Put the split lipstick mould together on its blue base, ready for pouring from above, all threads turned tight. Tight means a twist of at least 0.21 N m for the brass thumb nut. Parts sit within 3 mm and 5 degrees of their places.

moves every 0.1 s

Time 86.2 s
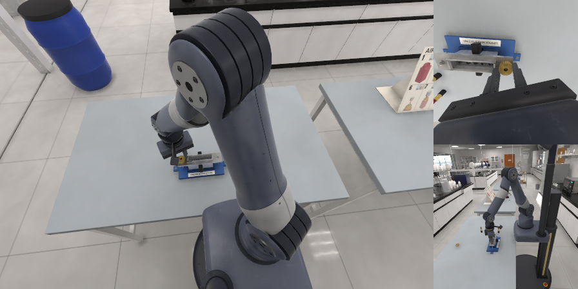C559 R466665336500600500408500461029e503538303 E493558

R501500500500553500500
R501500500500557501506
R501500500500559501506
R501500500500559500500
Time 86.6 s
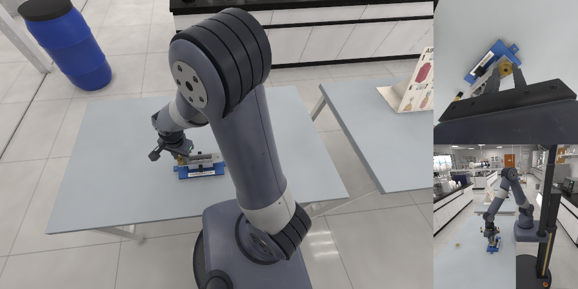C559 R466665337500600500411500545029e503538303 E493558

R501500500500559500500
R501500500501558500500
R501499500501558500500
R501499500500559500500
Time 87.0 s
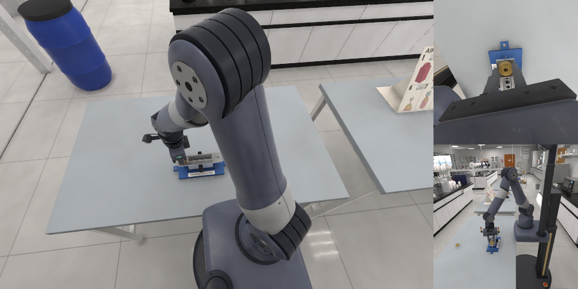C559 R466665337500600500478500597028e503538303 E493558

R501499500500558500500
R501499500500559500500
R501499500501559500500
R501499500501557501500
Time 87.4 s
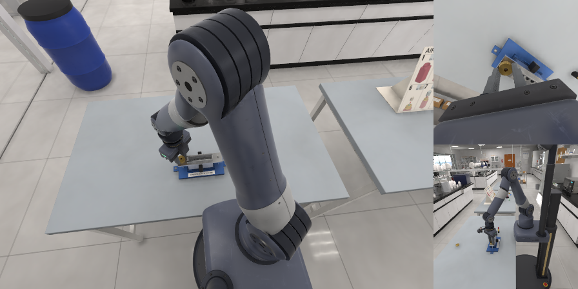C559 R466665337500600500562500579029e503538303 E493558

R501500500501558501500
R501500500500559500500
R501500499500559500500
R501500499500558500500
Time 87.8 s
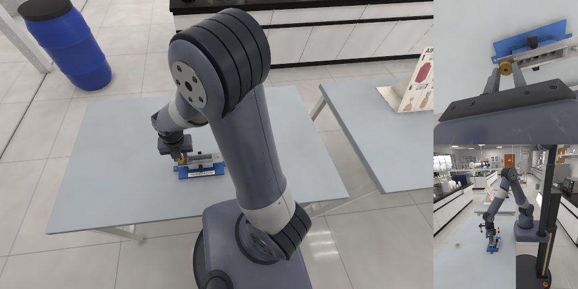C559 R466665337500600500600500501028e503538303 E493558

R501500499500558500500
R501499499501557500500
R501499500501558500500
R501499500500559501500
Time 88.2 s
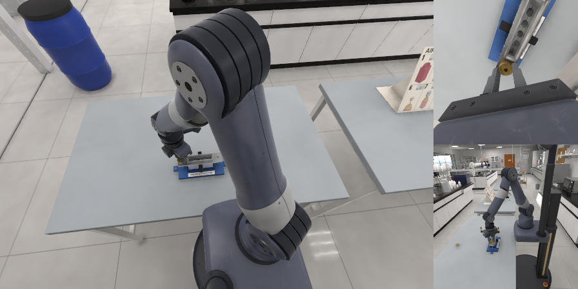C559 R466665337500600500565500424028e503538303 E493558

R501499500500559501500
R500499500501558500500
R500499500501557500500
R500499500501557501500
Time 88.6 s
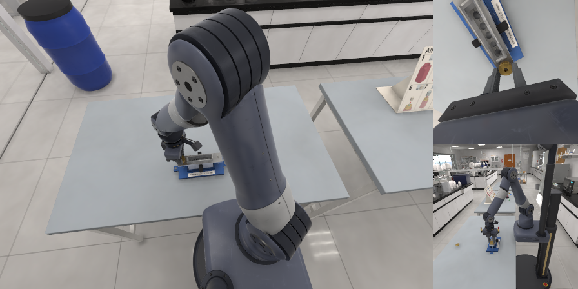C559 R466665337500600500482500402028e503538303 E493558

R500499500501545501500
R501499500500522500500
hold
hold
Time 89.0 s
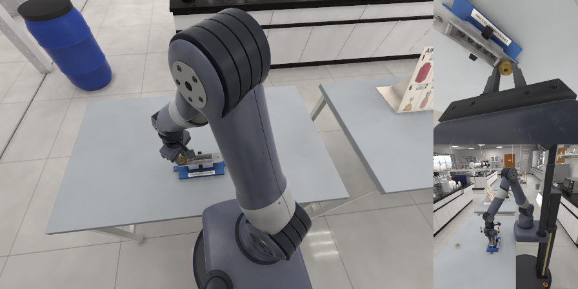C559 R466665337500600500453500412028e503538303 E493558

R500499500500500500510
R500499500500500500508
hold
R502500499
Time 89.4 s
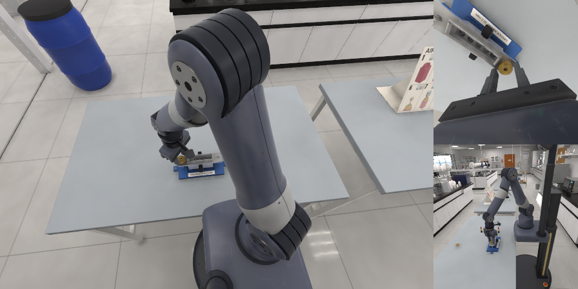C559 R466665337500600500453500412036e503538303 E493558

hold
hold
hold
R501497500
R501494500501499500517
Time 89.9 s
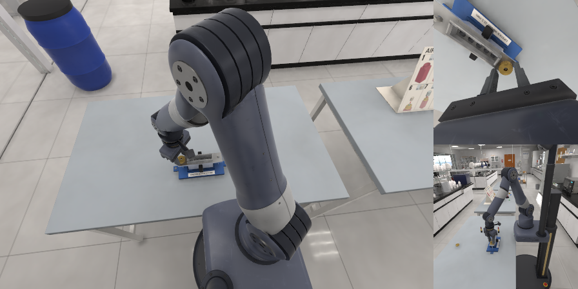C559 R466665337500600500453500412037e503538303 E493558

R501490502501498500500
R501487505500495500500
R501488515500486501500
R501493527500476500500
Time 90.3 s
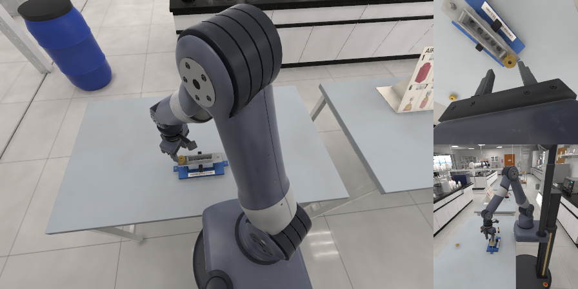C559 R466660342500600501468500405053e505537302 E493558

R501500541499464500500
R501506551499455500500
R501509556500450500500
R501510557500448500500
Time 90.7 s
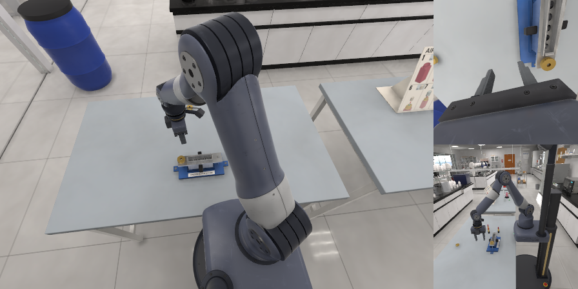C559 R466663364500600500536500407053e503544314 E493558

R501510558500446500500
R501510558500447500500
R501510558501447501500
R501510558501447501500
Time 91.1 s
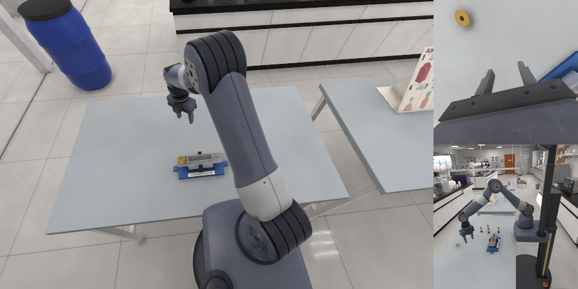C559 R465668390500600500592500462053e501557330 E493558

R501510558500447500500
R501510558500447500500
R501508551501453500500
R501506543501460500500
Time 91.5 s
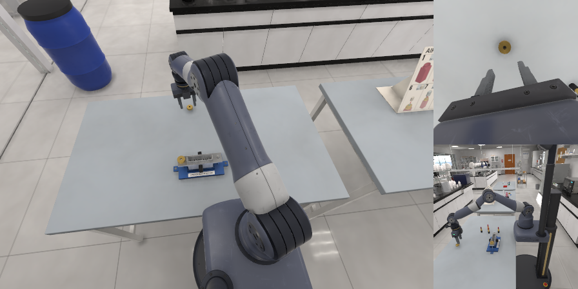C559 R465672414500600500594500535053e500576344 E493558

R500504530501471500500
R500502519501482501500
R500500509501491501500
hold
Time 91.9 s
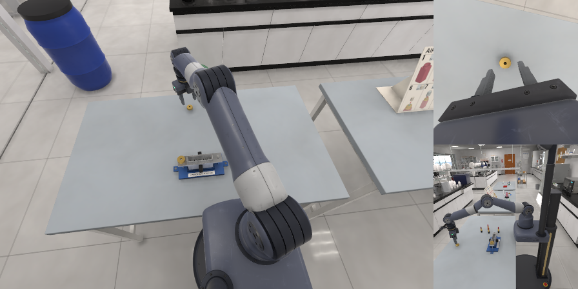C559 R465674421500600500583500556053e500587349 E493558

hold
hold
R501499499500500500500
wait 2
R501504499
R500510499
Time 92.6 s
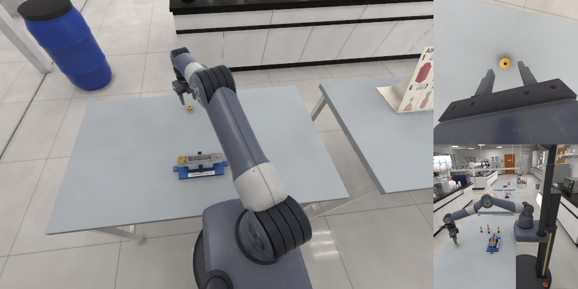C559 R465674421500600500583500556053e500588349 E493558

R500516498
R501518498
R501516498
R501512498
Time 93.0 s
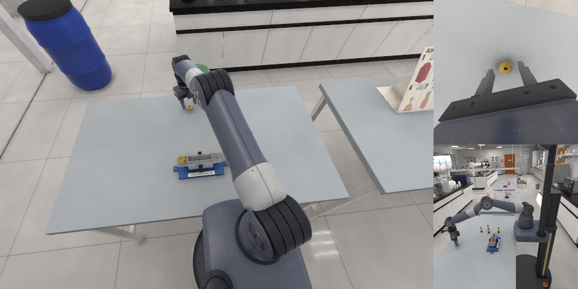C559 R465682421500600500583500556053e499591350 E493558

hold
hold
R501499500
R501499500500500500460
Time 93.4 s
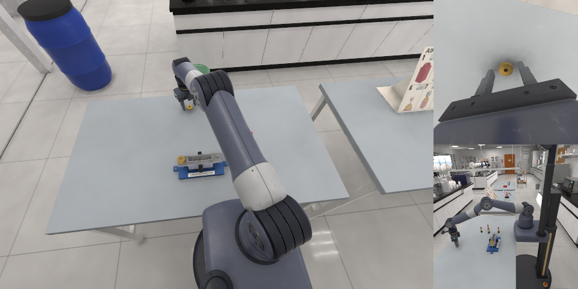C559 R465684421500600500583500556053e499592350 E493558

R501499499500500500460
R501499499500500500460
R501499499500500500460
R501499499500500500465
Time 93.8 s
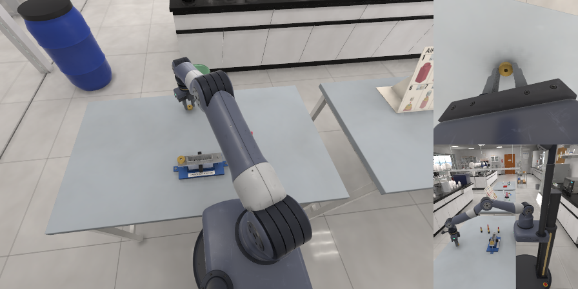C559 R465684421500600500583500556029e499592350 E493558

hold
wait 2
R502494496500496500500
R504487491500492500500
R508476483500484500500
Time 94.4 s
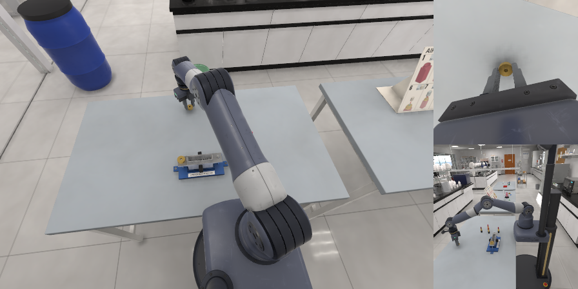C559 R465681419500600500579500561029e500588349 E493558

R512469475500477500500
R516463466500469500500
R518462460499462500500
R520464456499457500500
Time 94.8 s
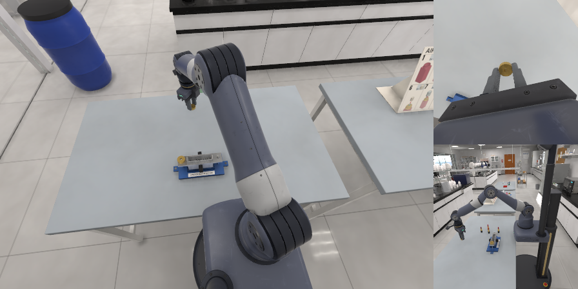C559 R472667406500600501544500590029e504566339 E493558

R522470453499455500500
R523475451499454500500
R523479450499452500500
R523484450499451500500
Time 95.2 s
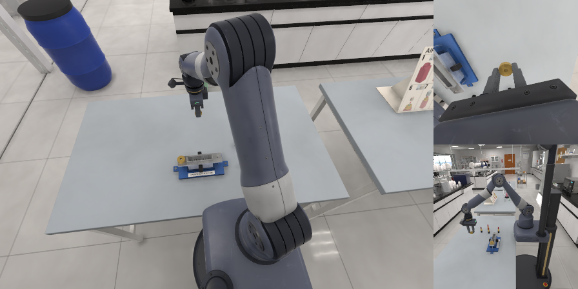C559 R481655385500600500475500597029e512546324 E493558

R523487450500451499500
R523491450500451499500
R523496449499451500500
R523504450499451500500
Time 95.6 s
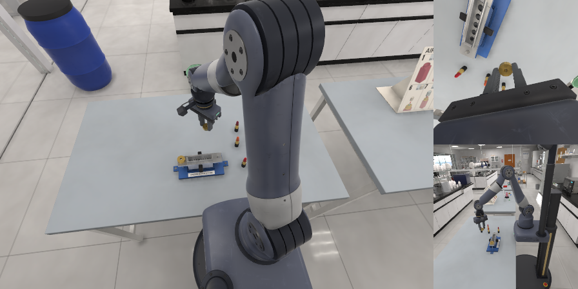C559 R491652363500600501415499553029e519535308 E493558

R522511452499453500500
R519516458499459500500
R516517466499466500500
R511515476500475500500
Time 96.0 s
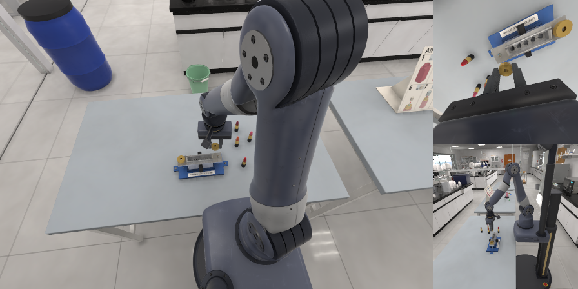C559 R500658345500600500400500493029e523531300 E493558

R507510486500486500500
R503504493500494500500
R501501498500498500500
hold
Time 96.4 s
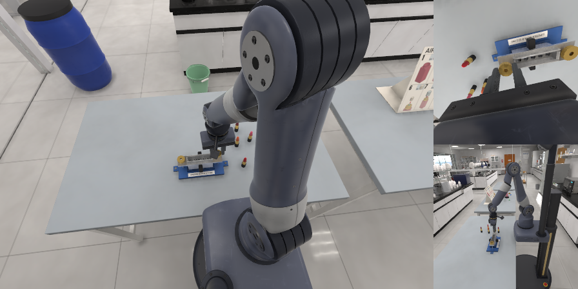C559 R502661341500600500402500480029e523531300 E493558

hold
hold
R501500500
R501501500
R501502500
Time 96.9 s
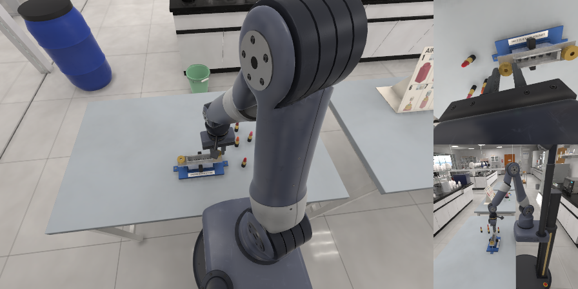C559 R502662341500600500402500480029e522531301 E493558

R501504499
R501506499
R501508499
R501507500
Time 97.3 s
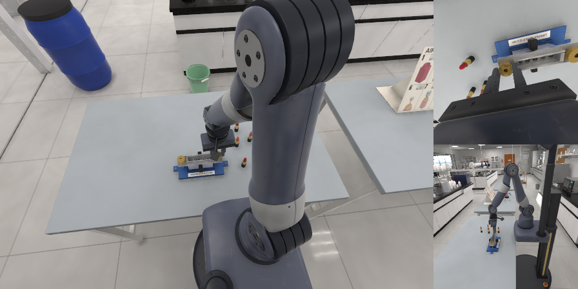C559 R502665341500600500402500480029e521532303 E493558

R501504500
R501502499
hold
hold
R500502499500525500506
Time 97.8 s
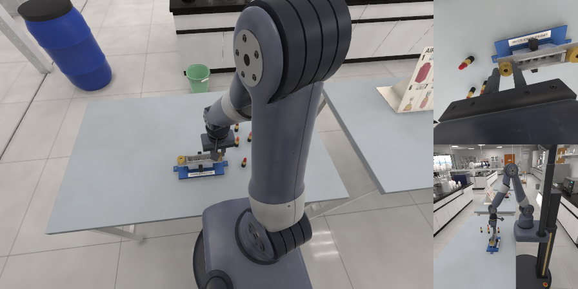C559 R502665341500600500402500480029e521533304 E493558

R500502499500549500500
R500502499500557500500
R500502499500559500500
R500501499500559500500
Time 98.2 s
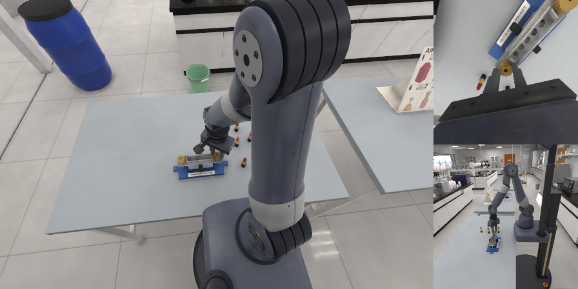C559 R502665341500600501417500556029e521533304 E493558

R500501499500559500500
R500501499500559500500
R500501499500558500500
R501501499500558500500
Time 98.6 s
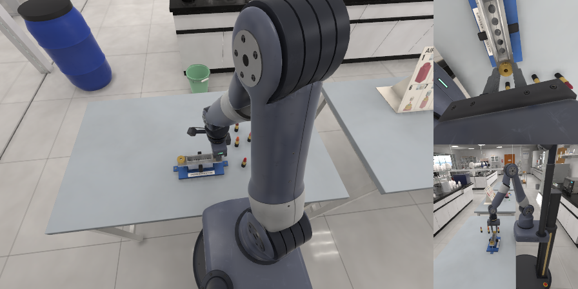C559 R502665341500600501491499600029e521533304 E493558

R501501499500559501500
R501501499500558501500
R501501499500560500500
R501500499499559500500
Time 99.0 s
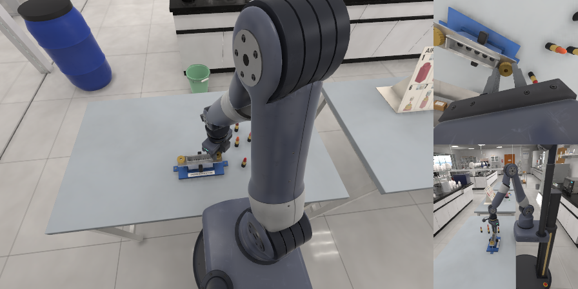C559 R502665342500600501572500570029e521533304 E493558

R501500499500558500500
R501500499500558500500
R501500499500558500500
R501500499500558500500
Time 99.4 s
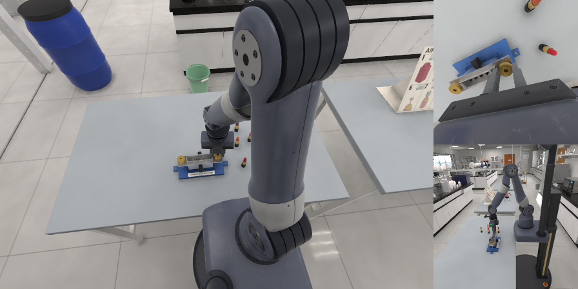C559 R502665342500600500599500488029e521533304 E493558

R501500499500559500500
R501500499500558500500
R501500499500558500500
R500500499501558500500
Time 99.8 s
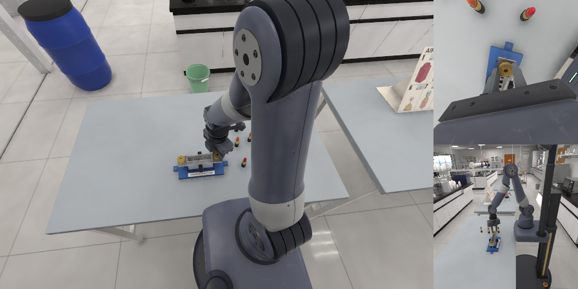C559 R502665342500600500554500416029e521533304 E493558

R500500499501559500500
R500500499500558500500
R500500499500558500500
R500500499500558500500
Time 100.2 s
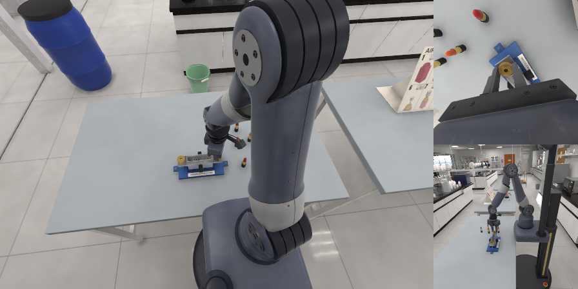C559 R502665341500600500468500405029e521533304 E493558

R500500499500554500500
R501500499500534500500
hold
R501500499500502500500
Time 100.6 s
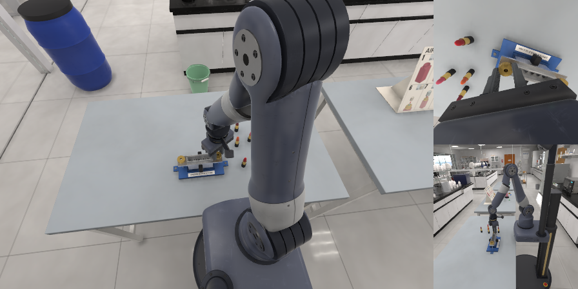C559 R502665341500600500426500433029e521533304 E493558

hold
hold
R501500499500500500510
R501500499500500500508
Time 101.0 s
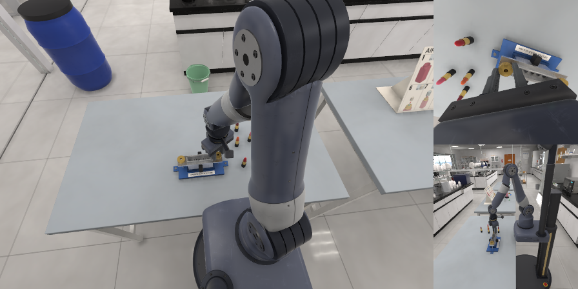C559 R502665341500600500425500434035e521533304 E493558

hold
hold
R500499500500496500500
R500499500500475500500
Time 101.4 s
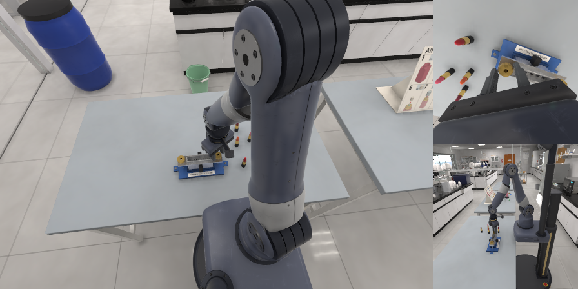C559 R502665341500600500430500428037e521533304 E493558

R500500500500453501500
R501500500500444501500
R501500500500442500500
R501499499500442500500
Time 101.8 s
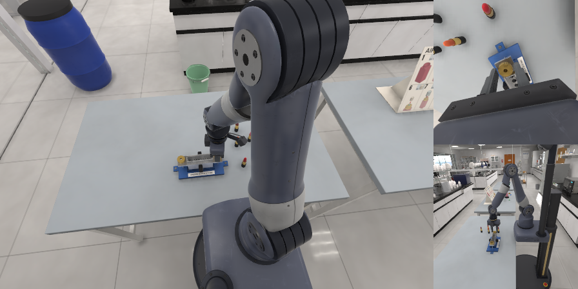C559 R502665341500600500507500400037e521533304 E493558

R501499499500441500500
R501499500500442500500
R500500500500442500500
R500500500499442500500
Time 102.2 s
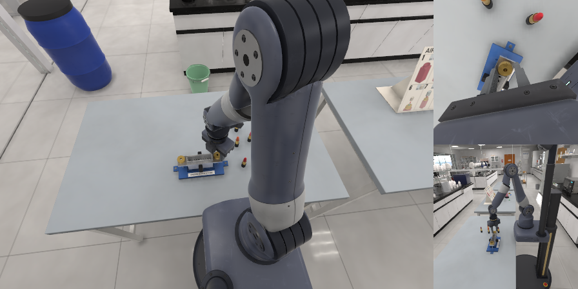C559 R502665341500600500582500443037e521533304 E493558

R501500499499441500500
R501499500500442500500
R501499500500442500500
R500500500499442500500
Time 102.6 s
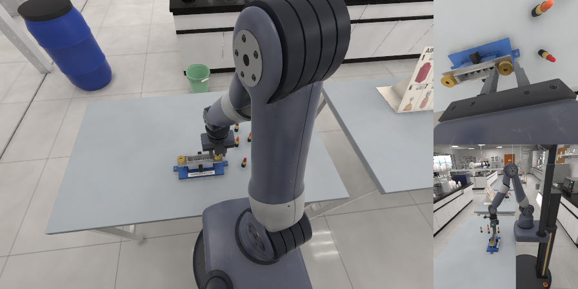C559 R502665341500600500596500527037e521533304 E493558

R500500500499441500500
R501499500500441501500
R501499499500442501500
R501500499500443500500
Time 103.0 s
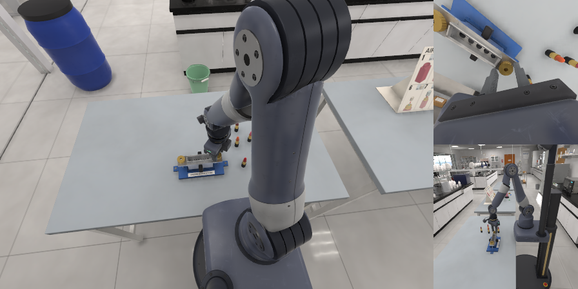C559 R502665341500600500539500592037e521533304 E493558

R500500500500442500500
R500499500500442500500
R501499500500442500500
R501500500500442500500
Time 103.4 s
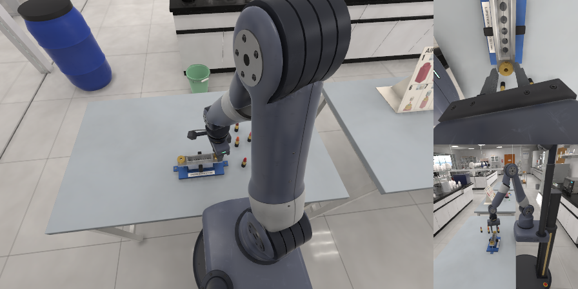C559 R502665341500600500453500588037e521533304 E493558

R501500500500443500500
R501499499500443500500
R501499499500443500500
R500500500500443500500
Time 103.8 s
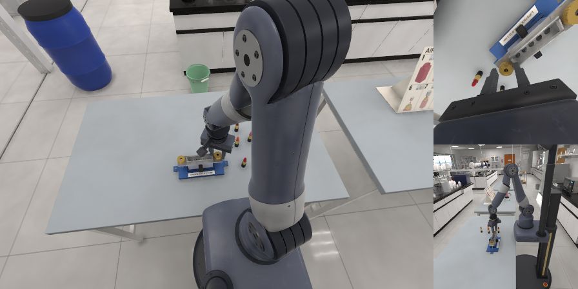C559 R502665341500600500402500521037e521533304 E493558

R500500500500446500496
R501499500500466500500
R501499500500488500496
R501500500500498500496
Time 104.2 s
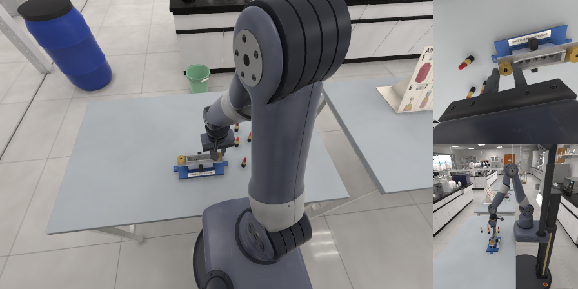C559 R502665341500600500402500480029e521533304 E493558

R501500499500500500496
hold
R500500499500504500496
R500500499500525500500
